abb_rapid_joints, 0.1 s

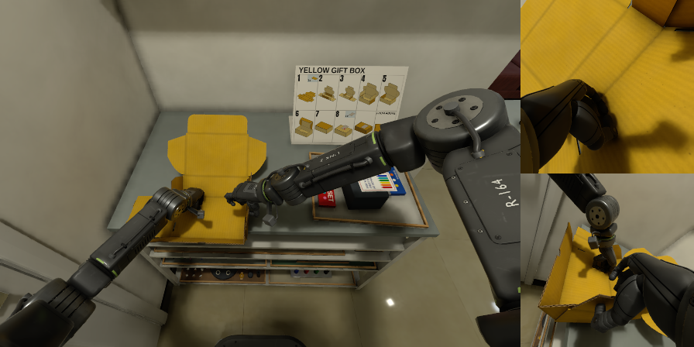R joints 91 16 -133 97 12 -10 90, 459 54 883, -1 17 -99, 44 88 15, 27, tips 13 12 91, 13 65 92, 5 37 63, -9 34 55, -18 33 49. L joints 20 30 -37 80 23 -46 22, 541 208 756, 0 0 -100, -98 18 0, 0, tips 15 -31 87, 16 -50 87, 6 -37 59, -8 -34 52, -18 -33 47. Torso joints 791. Base. Camera 125 -1 1456, 63 0 -78, 0 -100 0
T_ROB_R: MoveAbsJ [91.4,16.1,-132.8,96.9,11.7,-9.9,89.7], vmax, fine, tool0;
T_ROB_R: g_MoveTo 26.6;
T_ROB_R: Set_thumb [13.2,11.6,91.4];
T_ROB_R: Set_index [13.4,65.0,91.8];
T_ROB_R: Set_middle [5.2,36.6,62.7];
T_ROB_R: Set_ring [-8.6,34.4,55.3];
T_ROB_R: Set_little [-17.6,33.2,49.2];
T_ROB_L: MoveAbsJ [20.0,29.9,-37.4,79.9,23.1,-45.7,21.8], vmax, fine, tool0;
T_ROB_L: g_MoveTo 0.0;
T_ROB_L: Set_thumb [14.9,-31.4,86.6];
T_ROB_L: Set_index [15.8,-49.6,87.0];
T_ROB_L: Set_middle [5.6,-36.9,58.6];
T_ROB_L: Set_ring [-7.9,-34.0,51.9];
T_ROB_L: Set_little [-17.8,-33.4,47.1];
Set_torso [790.8];
Set_base [0.0,0.0,0.0];

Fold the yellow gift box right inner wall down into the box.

T_ROB_R: MoveAbsJ [96.8,1.0,-140.4,87.9,21.5,-3.7,93.7], vmax, fine, tool0;
T_ROB_R: g_MoveTo 12.9;
T_ROB_R: Set_thumb [13.2,15.6,89.4];
T_ROB_R: Set_middle [5.4,36.6,62.2];
T_ROB_R: Set_ring [-8.9,33.9,55.4];
T_ROB_R: Set_little [-17.6,32.2,50.3];
T_ROB_L: MoveAbsJ [19.9,29.3,-37.9,77.9,23.1,-45.0,21.4], vmax, fine, tool0;
T_ROB_L: g_MoveTo 4.0;
T_ROB_L: Set_thumb [14.9,-28.4,89.6];
T_ROB_L: Set_index [14.8,-50.5,91.0];
T_ROB_L: Set_middle [5.5,-36.9,58.5];
T_ROB_L: Set_ring [-8.0,-34.0,51.7];
T_ROB_L: Set_little [-17.7,-33.4,47.0];
Set_torso [789.8];
Set_base [0.0,0.1,0.0];
